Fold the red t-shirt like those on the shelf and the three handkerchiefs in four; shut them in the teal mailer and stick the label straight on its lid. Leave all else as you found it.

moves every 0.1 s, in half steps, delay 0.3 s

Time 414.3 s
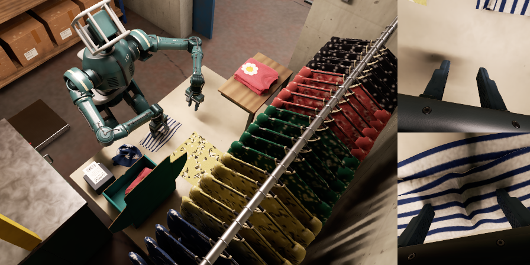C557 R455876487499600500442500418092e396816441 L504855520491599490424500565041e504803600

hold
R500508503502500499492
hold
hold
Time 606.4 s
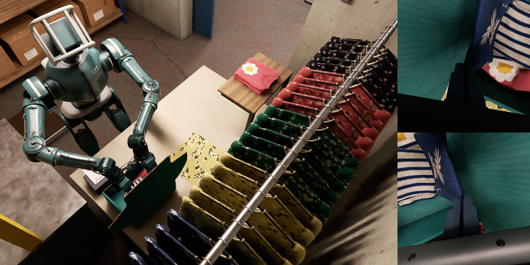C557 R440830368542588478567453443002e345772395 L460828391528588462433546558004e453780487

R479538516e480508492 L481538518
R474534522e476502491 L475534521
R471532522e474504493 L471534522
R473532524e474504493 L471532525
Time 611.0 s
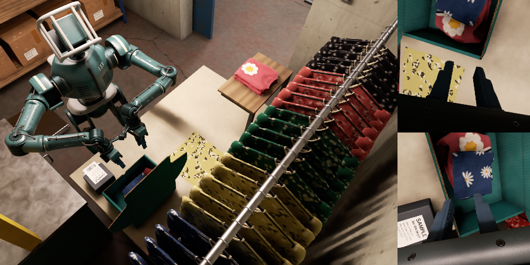C557 R423822406531594488573469440030e335761401 L446820433517594471427532560031e477777515

B498536511
L500500500 B499535511
B499534511
B498533510
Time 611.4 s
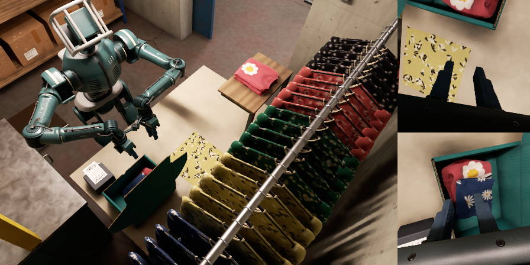C557 R438822419531594489575469442030e350761411 L459820447518594472425532558031e487777530

B498531509
B499528509
B499524508
B499520506
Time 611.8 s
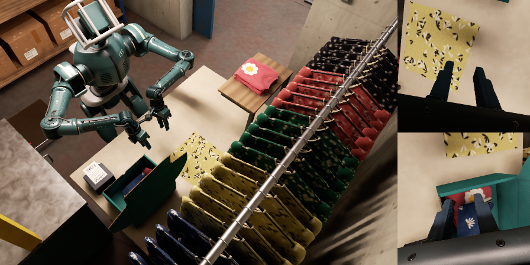C557 R451822433531594490577469445030e363761422 L472820462519594472423532555031e497777545

B499515505
B500510503
hold
hold
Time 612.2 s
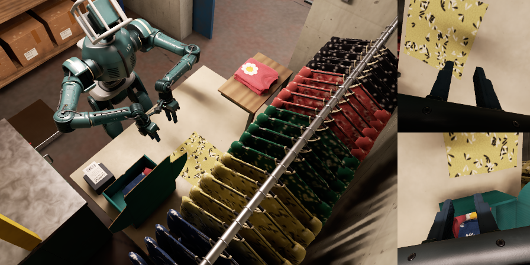C557 R460822443532594491578469446030e372761428 L480820472520594473422532553031e503777554

hold
hold
hold
hold
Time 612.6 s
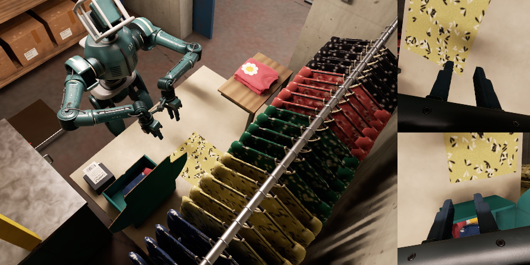C557 R462822444532594491579469447030e372761429 L481820473520594473421532553031e504777555

hold
R514522504501504507494 L520528504508502503493
R528546508503508516500 L539558509514506507500
R535556510506510519500 L549572511516508510500
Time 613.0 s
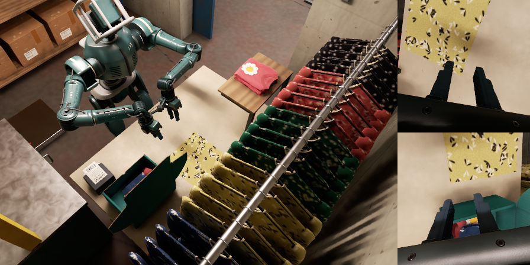C557 R462822444532594491579469447030e372761429 L481820473520594473421532553031e504777555

R533554511504512517500 L549568511518506508500
R530552511504512517500 L546566510518506508500
R529554509504510517500 L543566510515508508500
R526562506503506516500 L541566507512506508500
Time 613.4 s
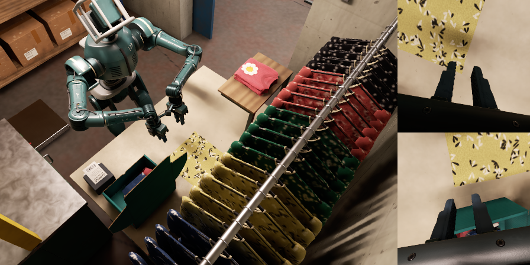C557 R468832446519598492578480440024e386765432 L491834475513598484422520560024e504783557

R523568502505504512497e545532522 L535564507511502506500
R517574496505502509500e538538520 L529564506508500506500
R518578493507500508500 L525564505507500508500
R518580493507500508500 L525562505507500508500
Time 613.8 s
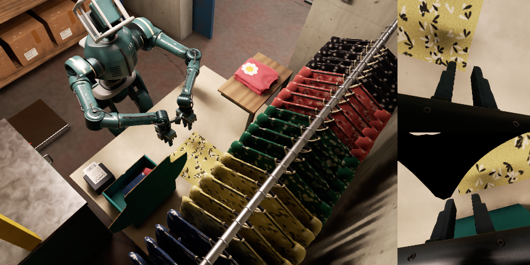C557 R474846447507600495576492435024e399772437 L500848477507600494424509564024e502789555

R516578494505500506500 L524564503505500506500
R510580496503500503500 L515570503504500505500e483524486
R506576498501500502500 L510570502
R502546499 L503544500
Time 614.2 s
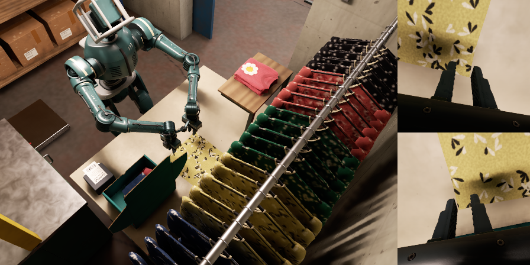C557 R477863445500600499576499435021e406783442 L505863478501600499424501565024e499796553

R500514500 L500514500
hold
hold
hold
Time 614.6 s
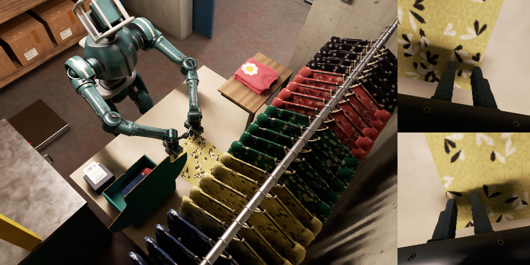C557 R478874445500600500576500435021e409790446 L506873478500600500424500565024e497799551

R500502497 L501502502
R500504497 L501504502
R502504499 L500506500
R502504499
R500504500 L500504500
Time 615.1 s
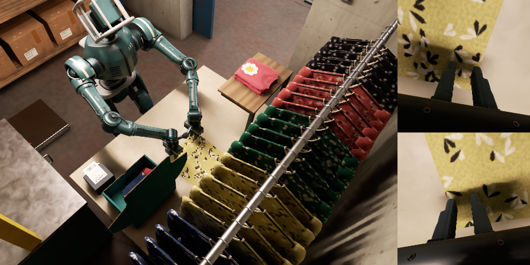C557 R478874445500600500576500435021e409790446 L506873478500600500424500565024e497800551

R498504501502500499500 L500506500
R498506501 L500506500
R500506500 L500506500
R500506500 L500506500
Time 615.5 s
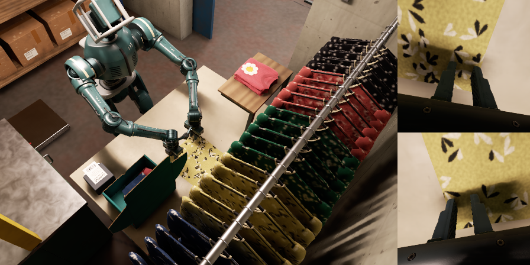C557 R478875445500600500576500435021e409791446 L506874478500600500424500565024e496800551

R501504502 L500504500
R500504500 L500504500
R500504500 L498506501
R497506505 L495508504500500500497
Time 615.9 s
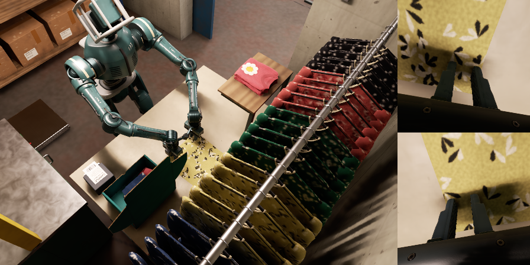C557 R478876445500600500576500435021e409792446 L506875478500600500424500565024e496801551

R494506511 L492508509500500500496
R489506515 L489508515
R486506515 L487506519500500500503
R486506517 L486506523
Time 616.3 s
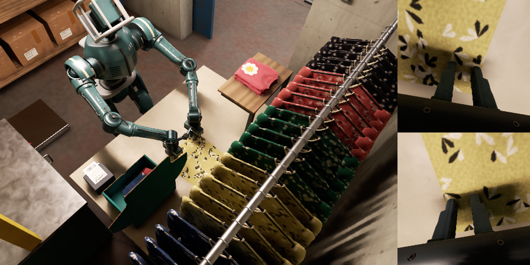C557 R477876446501600500576500435021e408792446 L506875479500600500424500565019e497801552

R483506520 L486508523
R483506523 L484508524503500500500
R480506523 L483506526
R481506524 L481506527
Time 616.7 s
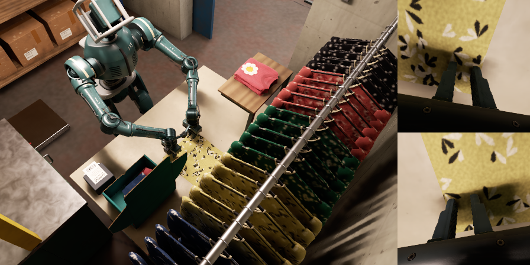C557 R475876449501600500576500435021e406791444 L503875482500600499424501565022e499801556

R480506525 L481506527
R478506527 L479506528
R477506525 L481506530
R478506527 L481506530
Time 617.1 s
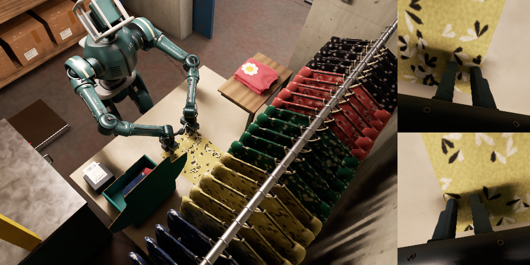C557 R471876454501600500576500435021e404790442 L499875487501600500424501565022e501802561

R478506527 L481506530
R480506525 L479506528
R480506525 L479506528
R480506525 L481506527
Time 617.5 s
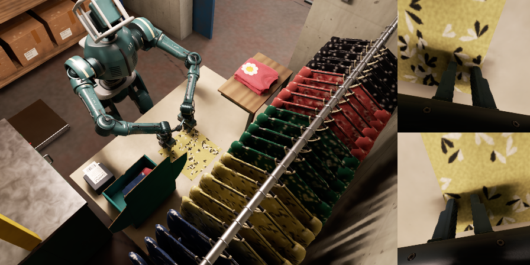C557 R467876460501600501576500435021e401789440 L495875493501600500424501565022e504802567

R480506523 L483506526
R481506521498502501500 L484506524
R483506520 L484506524
R483506520500500500500 L486506523
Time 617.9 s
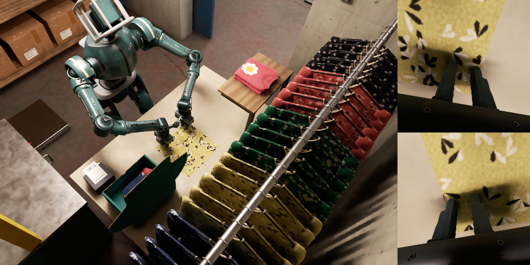C557 R463876465501600501576500435021e400789439 L491875498501600500424501565022e505802571

R483506517 L486506520
R486506515 L489506518
R489506512 L490506516
R492506507
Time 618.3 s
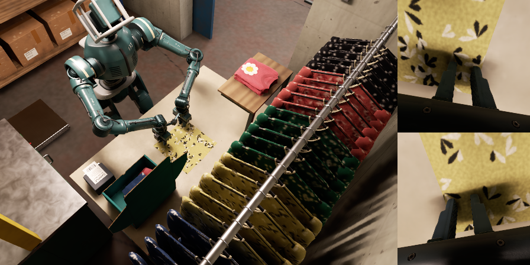C557 R460876470501600500576500435021e399789439 L488875503501600500424501565022e506803575

R495506504
hold
hold
R502484493501500502525 L510484499500500500524
